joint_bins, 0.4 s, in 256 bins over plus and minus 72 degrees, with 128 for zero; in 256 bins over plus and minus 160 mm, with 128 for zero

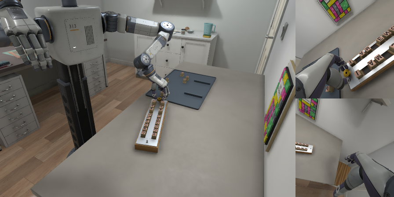R joints 98 74 -63 120 -97 93 -137, 469 -327 1262, 0 0 -100, 100 0 0, 96, tips 15 -12 123, 21 106 124, 4 106 125, -13 107 122, -28 104 102. L joints 77 50 -107 123 32 -85 113, 478 214 915, 0 -1 -100, -88 -47 0, 25, tips 16 -27 124, 24 -67 125, 6 -68 125, -9 -42 57, -22 -42 51. Torso joints 772. Base. Camera 1046 -487 1434, -59 63 -50, 73 69 1

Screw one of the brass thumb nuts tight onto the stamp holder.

128 128 128 129 128 128 129 255 128 128 128 128 128 128 128 128 128 128 128 128 128 128 128 118 109 147 106 159 87 184 50 127 124 128 128 131 128 128 133 128 127 129 135 128 130 135 128 128 128 128
